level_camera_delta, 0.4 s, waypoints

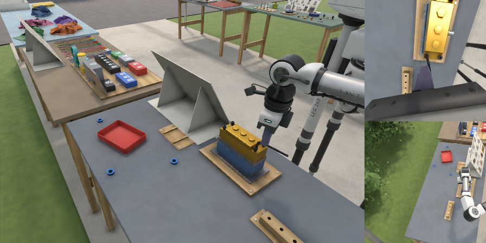R 246 457 545, -3 100 2, 57 0 82, 0. Base. Camera 639, 0 58 82, 100 0 0

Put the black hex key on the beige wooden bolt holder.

R491495518505500506532 B500500500
